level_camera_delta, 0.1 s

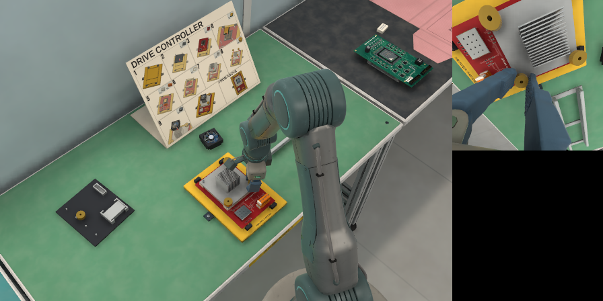R 81 1224 817, -1 99 11, -8 -11 99, 22. Base. Camera 1273, 0 80 60, 100 -1 0

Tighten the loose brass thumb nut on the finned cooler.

R504500499500552500478
